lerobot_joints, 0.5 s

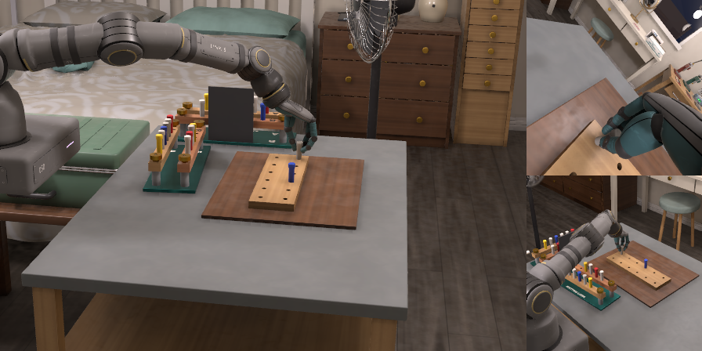R joints -8 75 47 48 -80 45 55, 651 276 53, 0 0 -100, 99 10 0, 4, tips 13 31 104, 18 45 105, 3 49 105. Torso joints 514. Base. Camera 834 -1588 662, -13 93 -34, 99 15 2
{"j1.pos": -8.5, "j2.pos": 75.4, "j3.pos": 47.2, "j4.pos": 48.0, "j5.pos": -79.9, "j6.pos": 45.3, "j7.pos": 55.0, "grip.pos": 4, "thumb_x.pos": 12.6, "thumb_y.pos": 30.8, "thumb_z.pos": 104.2, "index_x.pos": 18.3, "index_y.pos": 45.2, "index_z.pos": 105.4, "middle_x.pos": 3.5, "middle_y.pos": 48.8, "middle_z.pos": 105.4, "t1.pos": 514.4, "forward.pos": 0.0, "left.pos": 0.0, "turn_left.pos": 0.0}

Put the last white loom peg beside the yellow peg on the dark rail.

{"j1.pos": -1.9, "j2.pos": 60.9, "j3.pos": 47.4, "j4.pos": 72.3, "j5.pos": -83.1, "j6.pos": 45.0, "j7.pos": 69.1, "grip.pos": 0, "thumb_x.pos": 14.2, "thumb_y.pos": 38.7, "thumb_z.pos": 101.8, "index_x.pos": 17.0, "index_y.pos": 40.2, "index_z.pos": 103.5, "middle_x.pos": 3.5, "middle_y.pos": 44.9, "middle_z.pos": 103.4, "t1.pos": 514.6, "forward.pos": -0.1, "left.pos": 0.0, "turn_left.pos": 0.0}
